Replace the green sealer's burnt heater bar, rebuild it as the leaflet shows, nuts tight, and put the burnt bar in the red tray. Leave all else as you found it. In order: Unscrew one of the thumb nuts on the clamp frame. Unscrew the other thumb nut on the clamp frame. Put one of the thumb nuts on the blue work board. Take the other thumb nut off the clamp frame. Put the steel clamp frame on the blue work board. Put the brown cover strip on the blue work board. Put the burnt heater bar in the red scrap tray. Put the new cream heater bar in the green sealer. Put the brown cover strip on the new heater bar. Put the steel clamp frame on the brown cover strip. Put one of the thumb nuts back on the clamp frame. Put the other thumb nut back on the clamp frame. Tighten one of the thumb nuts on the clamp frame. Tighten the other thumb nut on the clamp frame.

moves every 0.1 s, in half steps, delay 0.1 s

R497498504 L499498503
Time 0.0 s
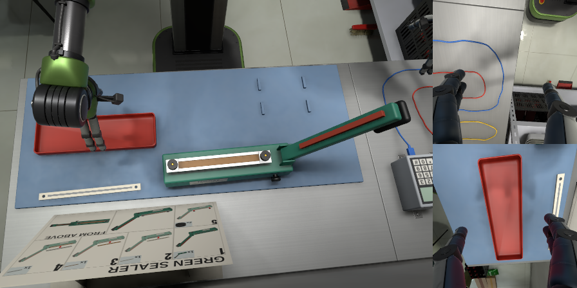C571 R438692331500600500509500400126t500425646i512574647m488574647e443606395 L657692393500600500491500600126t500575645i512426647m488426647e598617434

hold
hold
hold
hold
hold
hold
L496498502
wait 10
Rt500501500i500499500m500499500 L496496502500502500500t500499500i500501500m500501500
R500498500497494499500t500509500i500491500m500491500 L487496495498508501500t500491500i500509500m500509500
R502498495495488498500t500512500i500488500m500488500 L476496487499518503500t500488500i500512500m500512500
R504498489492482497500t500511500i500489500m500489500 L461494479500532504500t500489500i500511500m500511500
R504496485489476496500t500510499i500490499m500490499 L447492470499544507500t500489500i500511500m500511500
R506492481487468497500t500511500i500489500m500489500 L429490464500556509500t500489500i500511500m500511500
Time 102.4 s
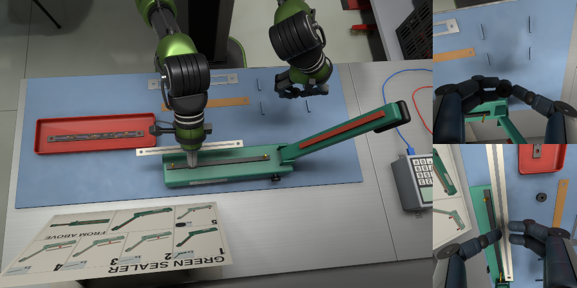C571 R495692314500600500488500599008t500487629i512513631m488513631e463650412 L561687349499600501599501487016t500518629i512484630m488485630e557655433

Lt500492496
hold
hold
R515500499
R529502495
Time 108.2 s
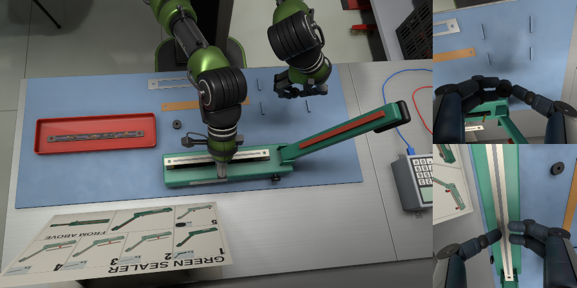C571 R513695309500600501488499599008t500487629i512513631m488513631e472645404 L560687349499600501599501487016t500518629i512484630m488485630e556655434

hold
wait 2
R499500503
R499506503
R499510503
R499512503
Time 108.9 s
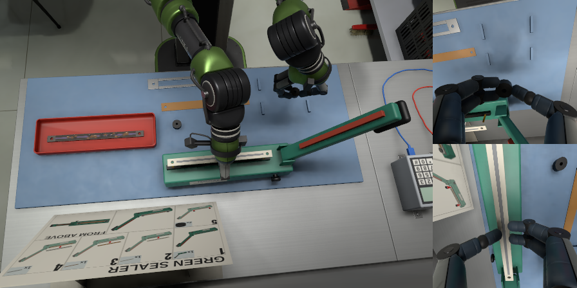C571 R514695308500600500488500599008t500487629i512513631m488513631e473644403 L560687349499600501599501487016t500518629i512484630m488485630e556655434

R498512501
R498512501
R498512501
R499512503
R499512503
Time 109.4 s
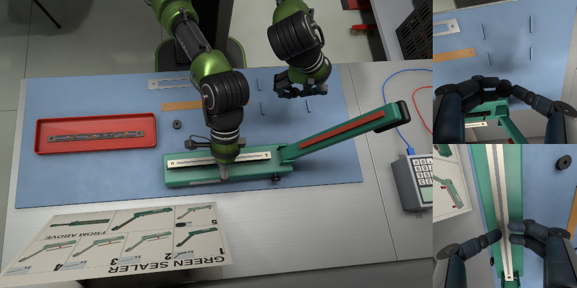C571 R514698308500600500488500599008t500487629i512513631m488513631e473644403 L560687349499600501599501487016t500518629i512484630m488485630e556655434

R499512503
R499512503
R499512503
R499512503
R499512503
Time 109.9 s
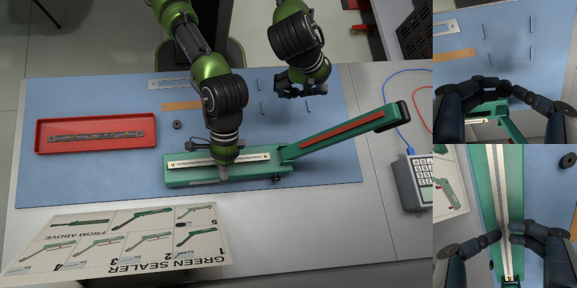C571 R514701308500600500488500599008t500487629i512513631m488513631e473644403 L560687349499600501599501487016t500518629i512484630m488485630e556655434

R499512503
R499512503
R499510503
hold
hold
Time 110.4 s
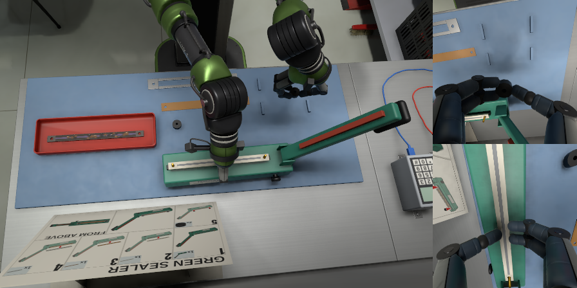C571 R514704308500600500488500599008t500487629i512513631m488513631e473644403 L560687349499600501599501487016t500518629i512484630m488485630e556655434

hold
Rt500505497i500496498m500496498 Lt500491495i500507497m500505498
Rt500500501i500499500m500499500
Rt500498500i500502500m500502500
Rt500497500i500503500m500503500
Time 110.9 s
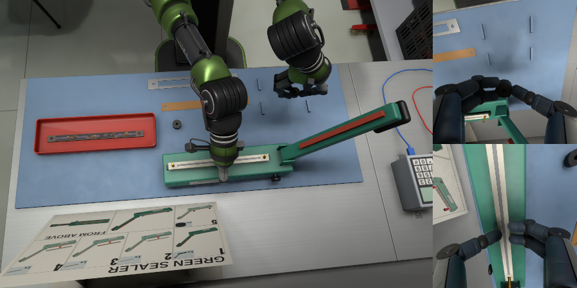C571 R514704309500600500488500599008t500487628i512513631m488513631e473644403 L560687349499600501599501487016t500517629i512484630m488485630e556655434

Rt500495500i500505500m500505500
Rt500491501i500508500m500508500
Rt500490501i500508500m500508500
Rt500494501
hold
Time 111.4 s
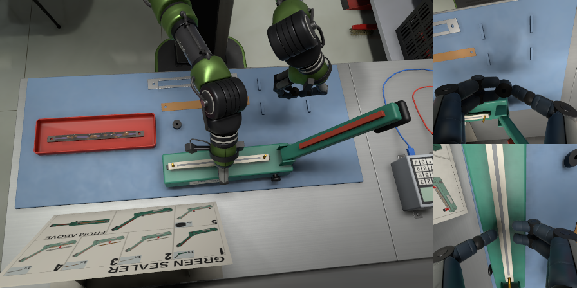C571 R514704309500600500488500599022t500480629i512519631m488519631e473644403 L560687349499600501599501487016t500517629i512484630m488485630e556655434

hold
R498488501
R498470501
R493448512
R481432534
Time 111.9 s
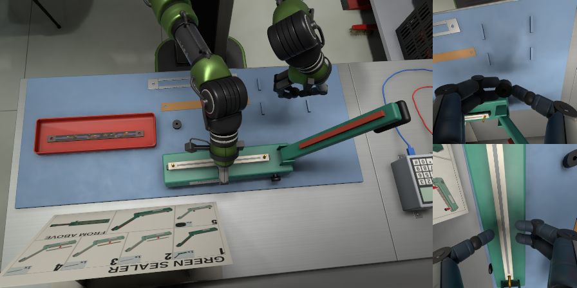C571 R514703308500600500488500599030t500476630i512523631m488523631e473644403 L560687349499600501599501487016t500517629i512484630m488485630e556655434

R465436564
R449456595
R435482617
R429500627
R427520628
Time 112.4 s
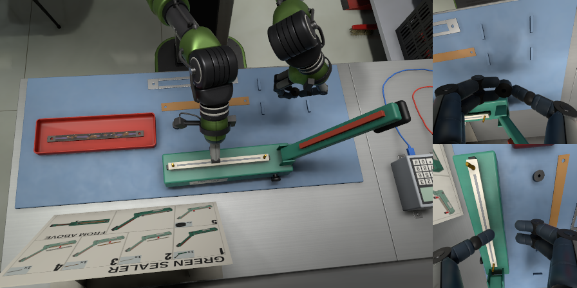C571 R508693319500600500488500599030t500476630i512523631m488523631e466651416 L560687349499600501599501487016t500517629i512484630m488485630e556655434

R431542621
R435558612
R442566603
R452560588
R461550571
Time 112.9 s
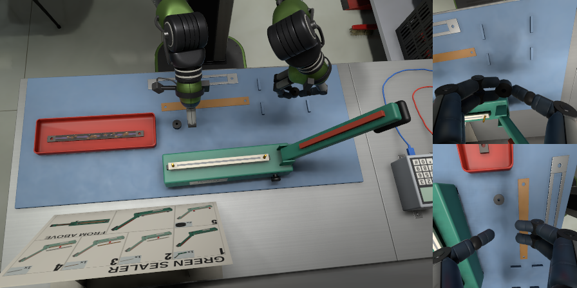C571 R494699343500600500488500599030t500476630i512523631m488523631e454658440 L560687349499600501599501487016t500517629i512484630m488485630e556655433

R473534549
hold
hold
R498502505
hold
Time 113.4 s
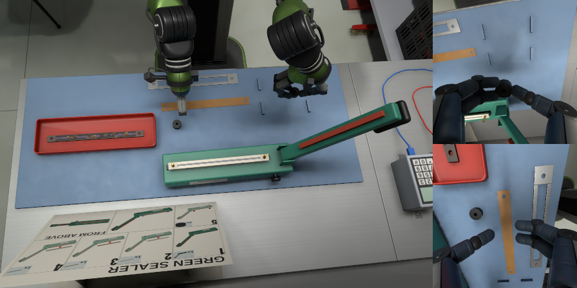C571 R487707354500600500488500599030t500476630i512523631m488523631e449658450 L560687349499600501599501487016t500517629i512484630m488485630e556655433

hold
hold
R516506505t500498500i500501500m500501500
R535514507 Lt500492496i500508496m500506497
R561522510498498501500
R576530514
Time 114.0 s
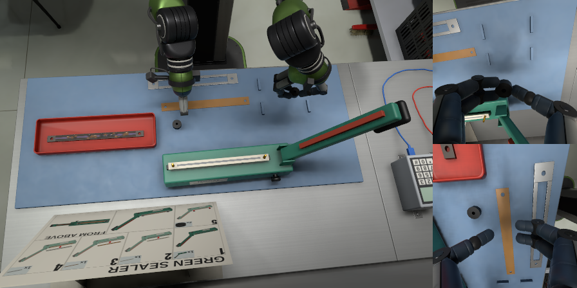C571 R489709355500600500488500599032t500475630i512524631m488524631e449658450 L560687349499600500599501487016t500517629i512484630m488485630e556655433

R577532515
R567532514
R547532510
R528532506
R513532505
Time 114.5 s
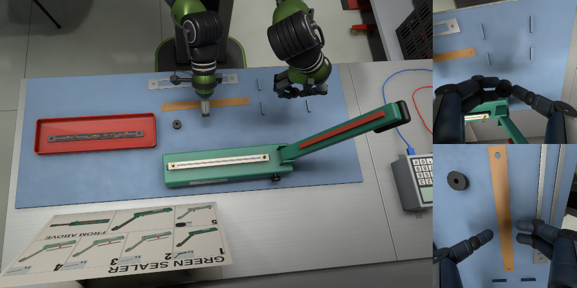C571 R503715357499600500487500599033t500474630i512524631m488524631e452658446 L560687349499600501599501487016t500517629i512484630m488485630e556655433

R505530502
R501524502
hold
hold
hold
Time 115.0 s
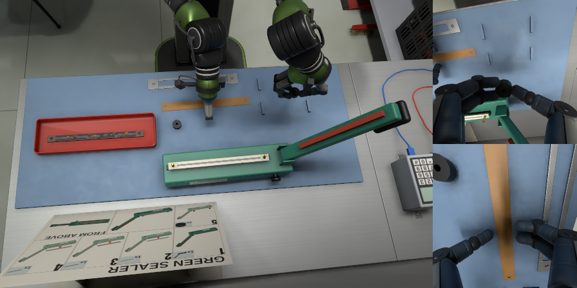C571 R505721357500600500487500599033t500474630i512524631m488524631e452658445 L560687349499600501599501487016t500517629i512484630m488485630e556655433

hold
Rt500505500i500494500m500494500
hold
Rt500505500
Rt500505500i500494499m500494499
Rt500505500i500494500m500494500
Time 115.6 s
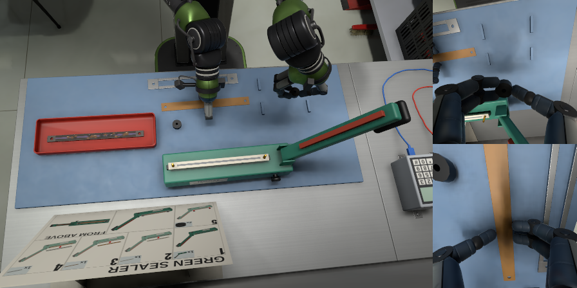C571 R505721357500600499487500599023t500478630i512519631m488519631e452658445 L560687349499600501599501487016t500517629i512484630m488485630e556655433

Rt500505500i500495500m500495500
Rt500505500i500495500m500495500
Rt500501499i500499499m500499499
Rt500505497i500496497m500496497
Rt500509495i500493496m500493496
Rt500511493i500491495m500491495
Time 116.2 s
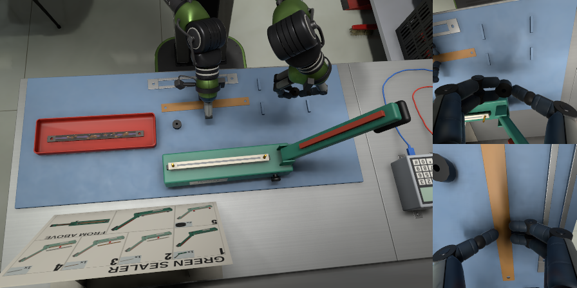C571 R505721357500600499487500599016t500482630i512515631m488515631e452658445 L560687349499600501599501487016t500517629i512484630m488485630e556655433

hold
R501492502
R501480502t500511494
R501462502
R501444502
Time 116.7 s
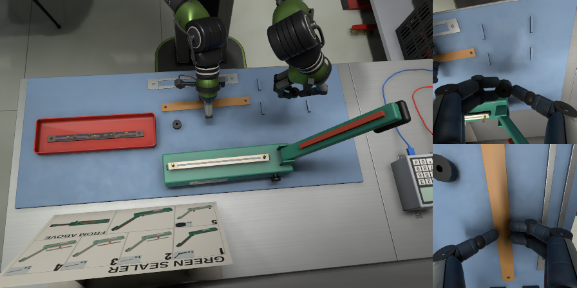C571 R505719357500600500488500599016t500482629i512515631m488515631e452658445 L560687349499600501599501487016t500517629i512484630m488485630e556655433

R501424502
R501402502
R501386493
R504380476
R508400449
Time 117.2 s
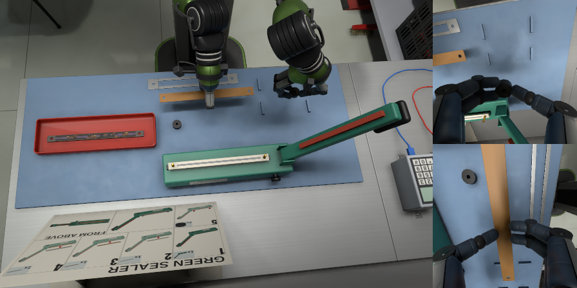C571 R505702356500600499487501599016t500482629i512515631m488515631e452658444 L560687349499600501599501487016t500517629i512484630m488485630e556655433

R515434417
R519468390 Lt500493497
R521492376
R521504371500500500500
R521510371
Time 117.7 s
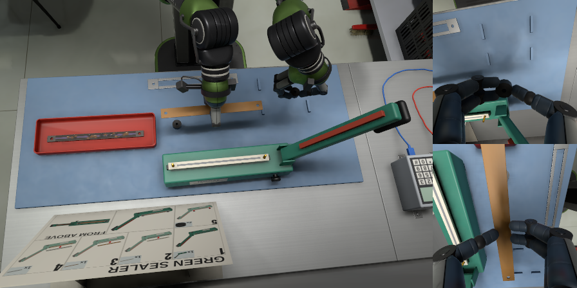C571 R508692340500600500487500599016t500482629i512515631m488515631e462656429 L560687349499600500599501487016t500518629i512484630m488485630e556655433

R521512376
R518512384
R516510403
R514508424
R508506449
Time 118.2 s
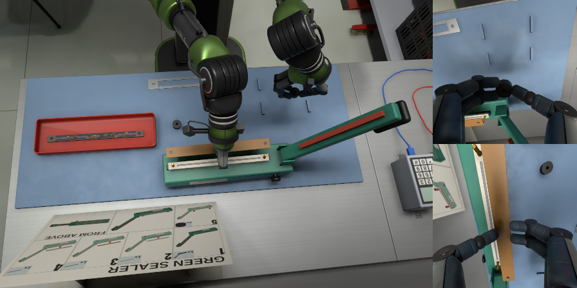C571 R513694314499600501487499599016t500482629i512515631m488515631e471648409 L560687349499600500599501487016t500518629i512484630m488485630e556655434

R505502473
hold
hold
hold
hold
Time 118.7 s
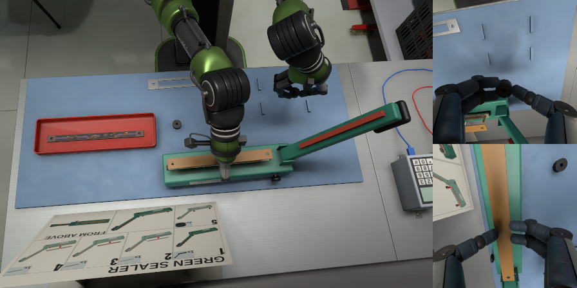C571 R514695308500600500487500599016t500482629i512515631m488515631e473644403 L560687349499600500599501487016t500518629i512484630m488485630e556655434

hold
R499504503
R498508505500502500500
R498512505
R498512505
R499512503
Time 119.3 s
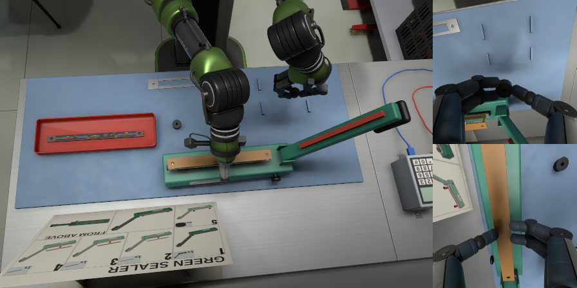C571 R513697309500600500488500599016t500482629i512515631m488515631e473645404 L560687349499600501599501487016t500518629i512484630m488485630e556655434

R499514503
R499514503
R499514503
R499512503
R498512501
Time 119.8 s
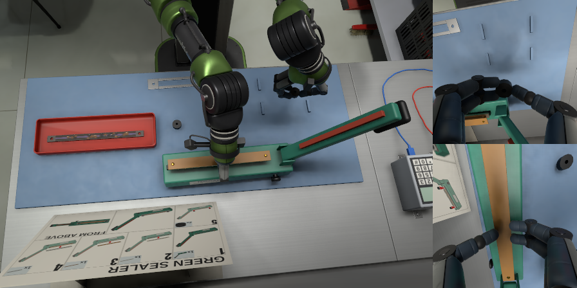C571 R513700309500600500488500599016t500482629i512515631m488515631e472645404 L560687349499600501599501487016t500518629i512484630m488485630e556655434

R498512501
R498514501
R499514503
R499512503
R499508503
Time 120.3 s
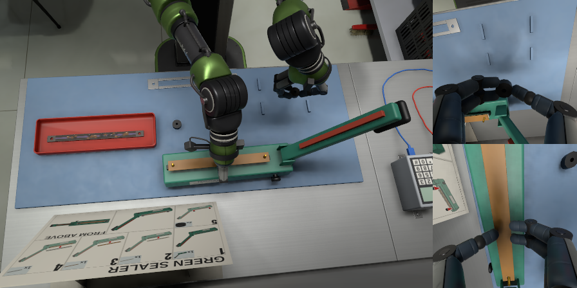C571 R513702309500600500488500599016t500482629i512515631m488515631e472645404 L560687349499600501599501487016t500518629i512484630m488485630e556655434

hold
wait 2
Rt500506497i500495498m500495498
Rt500500501i500499500m500499500
Rt500498500i500502500m500502500
Rt500497500i500503500m500503500
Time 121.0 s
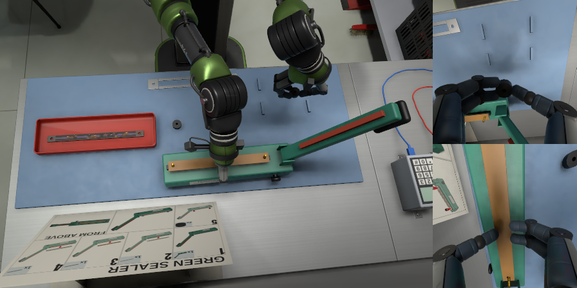C571 R513703309500600500488500599016t500482629i512515631m488515631e472645404 L560687349499600500599501487016t500518629i512484630m488485630e556655434

Rt500495500i500505500m500505500
Rt500491500i500509500m500509500
Rt500490500i500509500m500509500
Rt500494500
Rt500499500
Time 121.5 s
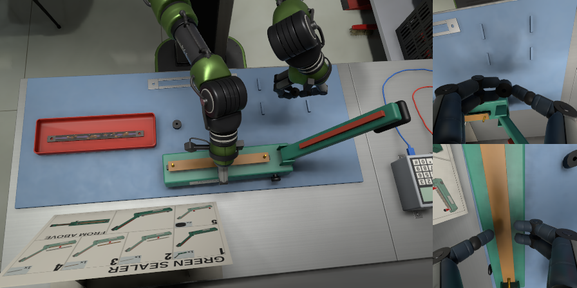C571 R513704309500600500488500599032t500473629i512523631m488523631e472645404 L560687349499600501599501487016t500518629i512484630m488485630e556655434

hold
R501488502
R501472502
R495452512
R484436530
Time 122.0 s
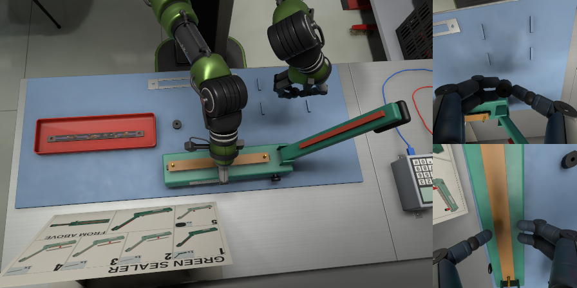C571 R513702309500600500488500599037t500472629i512526631m488526631e472645404 L560687349499600501599501487016t500518629i512484630m488485630e556655434

R469440558
R451458587
R440480608
R433494621
R432506623
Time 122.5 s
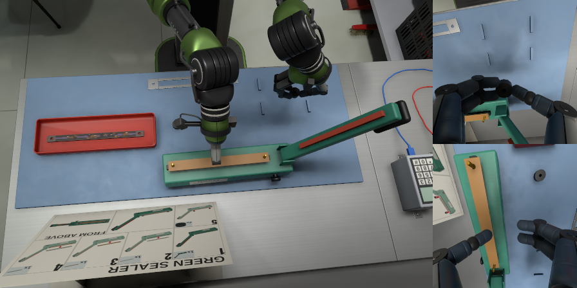C571 R507693320500600499488501599037t500472629i512526631m488526631e467651415 L560687349499600501599501487016t500518629i512484630m488485630e556655434

R433518622
R433530622
R434538620
R436542619
R436544619
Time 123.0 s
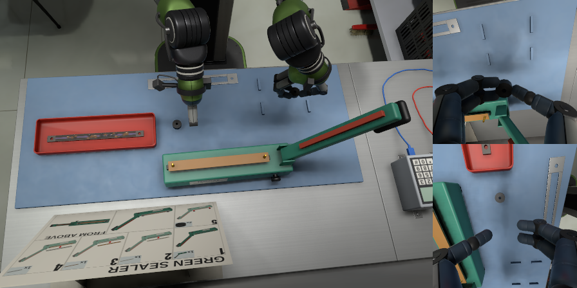C571 R493697345500600499488501599037t500472629i512526631m488526631e454658439 L560687349499600501599501487016t500518629i512484630m488485630e556655433

R440544613
R443542606
R451536591
R460528573
R473518549
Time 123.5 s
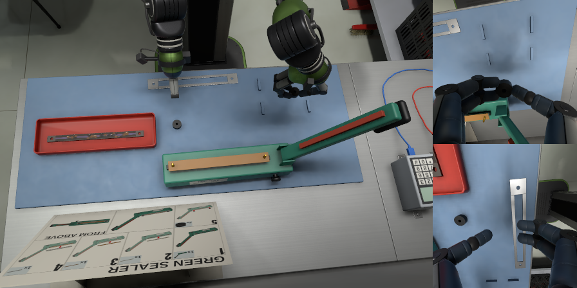C571 R481705367500600500488500599037t500472629i512526631m488526631e443656463 L560687349499600501599501487016t500518629i512484630m488485630e556655433

hold
hold
R498500505
hold
hold
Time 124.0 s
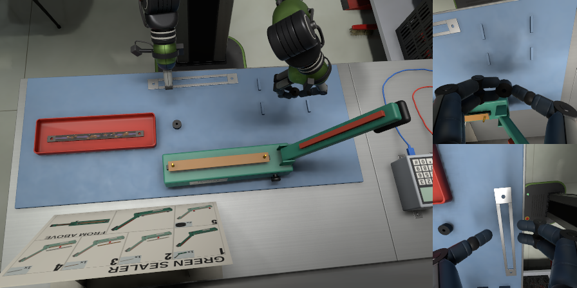C571 R478708373500600500488500599037t500472629i512526631m488526631e441655469 L560687349499600501599501487016t500518629i512484630m488485630e556655433

hold
R518506505t500499500i500501499m500501499
R537514506
R561522510
R575530512
R576532514
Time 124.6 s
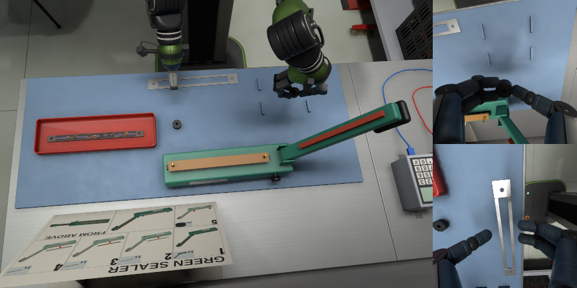C571 R481709373500600500488500599038t500472629i512527630m488527630e440655467 L560687349499600500599501487016t500518629i512484630m488485630e556655433

R569532513
R549532509
R529532508
R513532505
R506532504
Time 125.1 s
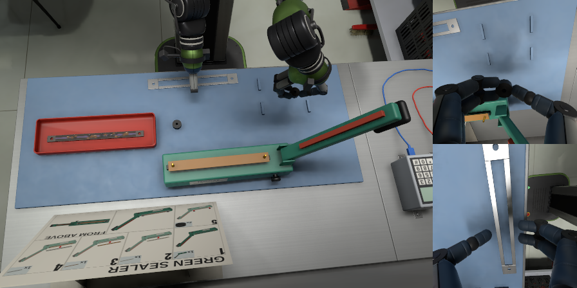C571 R495716375499600500488500599039t500471629i512527630m488527630e440656461 L560687349499600501599501487016t500518629i512484630m488485630e556655433

R501522502
R499512503
hold
hold
hold
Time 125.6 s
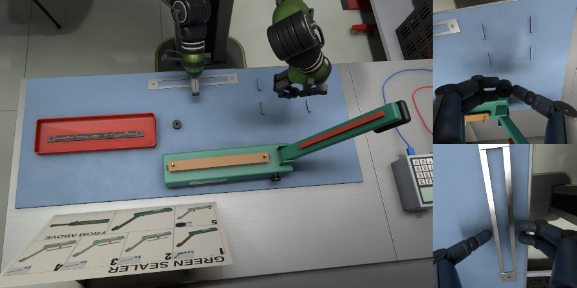C571 R495721376500600500488500599039t500471629i512527630m488527630e440656460 L560687349499600501599501487016t500518629i512484630m488485630e556655433

Rt500504500i500496500m500496500
Rt500505500i500495500m500495500
Rt500505500
Rt500505500i500495500m500495500
Rt500505500i500495500m500495500
Rt500505500m500495500
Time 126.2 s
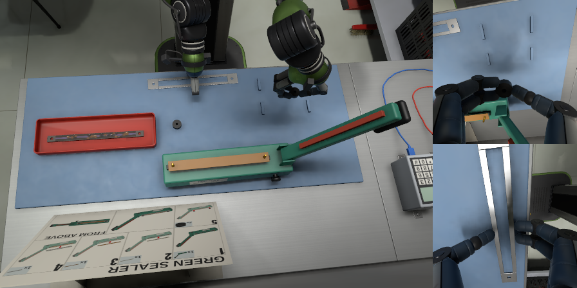C571 R495721376500600500488500599028t500477629i512522630m488522630e440656461 L560687349499600501599501487016t500518629i512484630m488485630e556655433

R501500502502500499500t500505500i500495500m500495500
Rt500501500i500499500m500499500
Rt500504497i500497498m500497498
Rt500508495i500494497m500494497
R501500502t500511494i500492496m500492496
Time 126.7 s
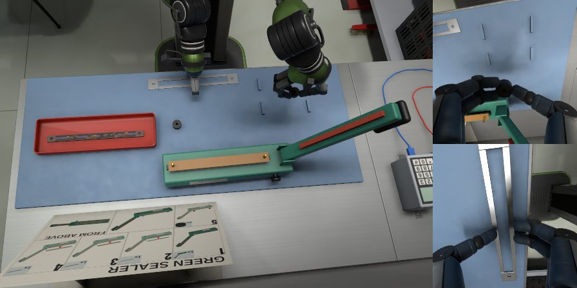C571 R495721376500600501488500599023t500480629i512520631m488520631e440656460 L560687349499600501599501487016t500518629i512484630m488485630e556655433

R501486502
R501470502
R501446502
R499424503
R500398500
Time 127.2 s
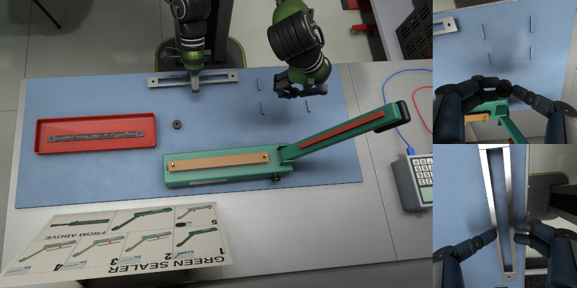C571 R495715376500600501488499599023t500480629i512520631m488520631e440656461 L560687349499600501599501487016t500518629i512484630m488485630e556655433

R502380495
R508376471
R516390443
R525426407
R532464384
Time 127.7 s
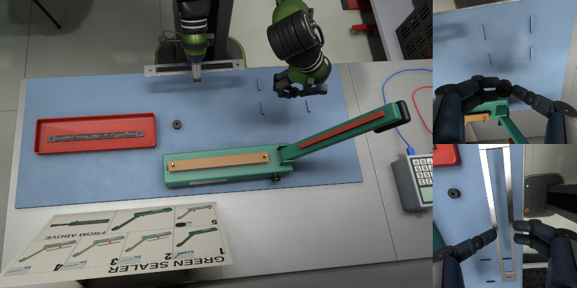C571 R497693370500600500488500599023t500480629i512520631m488520631e443657457 L560687349499600500599501487016t500518629i512484630m488485630e556655433

R535490369
R537502363
R536506361
R539508362
R536510361
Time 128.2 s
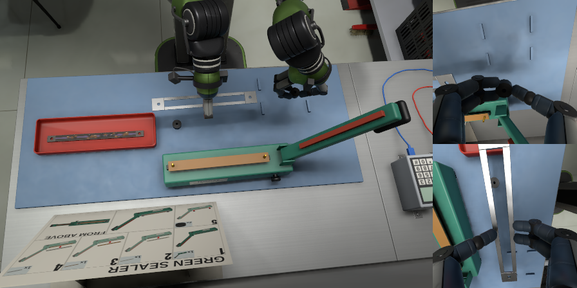C571 R504692343500600502488498599023t500480629i512520631m488520631e458657434 L560687349499600501599501487016t500518629i512484630m488485630e556655433

R537510363
R535510369
R533508381497498499500
R525506403
R520504428
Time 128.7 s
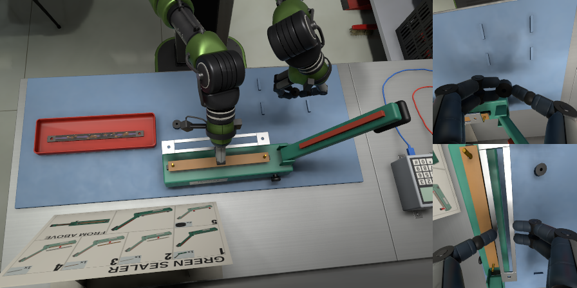C571 R512695316500600502488498599023t500480629i512520631m488520631e469649411 L560687349499600501599501487016t500518629i512484630m488485630e556655434

R513502458497500499500
hold
hold
hold
hold
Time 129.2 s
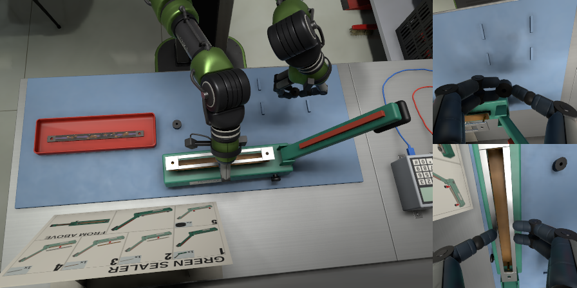C571 R514695309500600501488499599023t500480629i512520631m488520631e473644403 L560687349499600500599501487016t500518629i512484630m488485630e556655434

hold
R498500501
R498504501
R499508503
R499510503
R499510503
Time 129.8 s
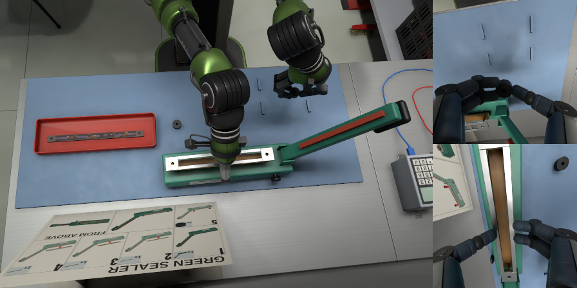C571 R514696308500600501488499599023t500480629i512520631m488520631e473644403 L560687349499600501599501487016t500518629i512484630m488485630e556655434

R499512503
R499512503
R499512503
R499510503
R499510503t500509496i500489495m500495498
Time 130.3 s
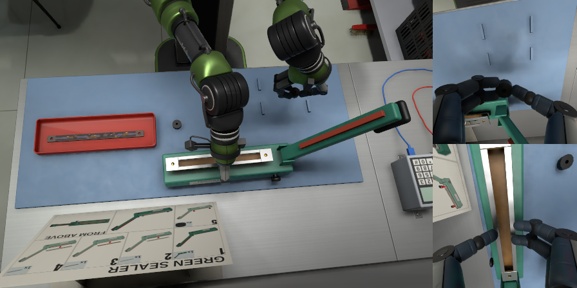C571 R514699308500600501488499599019t500481629i512522631m488514628e473644403 L560687349499600501599501487016t500518629i512484630m488485630e556655434

R499512503
R499512503
R498512505t500510495i500492497m500498500
R499514507500500500500t500509495m500498500
R498512510t500509495i500498500m500498500
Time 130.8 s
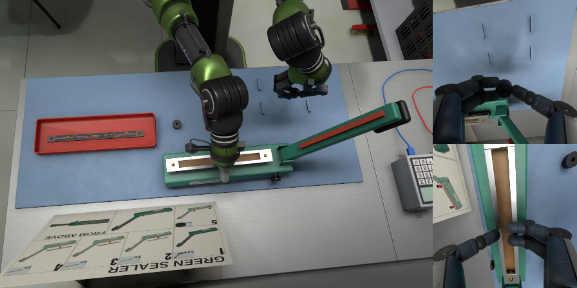C571 R514701307500600500488500599009t500485628i512511627m488511627e473644403 L560687349499600501599501487016t500518629i512484630m488485630e556655434

Rt500509496i500498500m500498500
hold
R499496503500500500500t500509496
hold
Rt500510495i500499500m500498500
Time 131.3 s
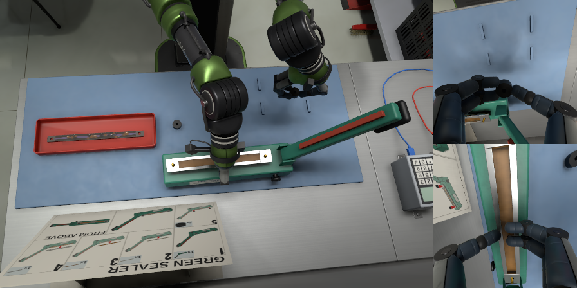C571 R514702307500600500488500599005t500486627i512508627m488508627e473644403 L560687349499600501599501487016t500518629i512484630m488485630e556655434

Rt500509496i500498500
hold
R498502510t500508496i500498500m500498500
Rt500509496i500498500
hold
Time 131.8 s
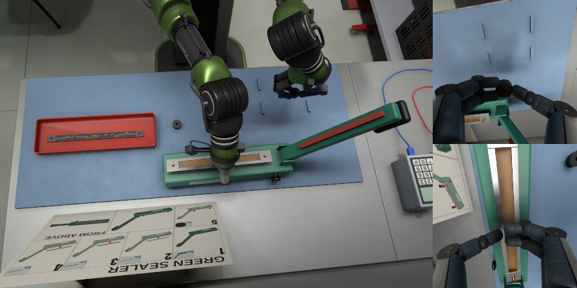C571 R514701306501600499488501599001t500488627i512506627m488506627e473644402 L560687349499600501599501487016t500518629i512484630m488485630e556655434

Rm500499500
Rt500509495
hold
hold
R499496503500500500500
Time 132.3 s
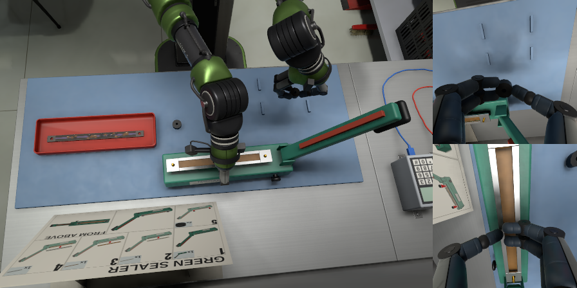C571 R514702306501600499488501599000t500489628i512505627m488505627e473644402 L560687349499600501599501487016t500518629i512484630m488485630e556655434

hold
Rt500510495i500498500m500498500
R499500507
Ri500498500
Rt500509495i500498500m500498500
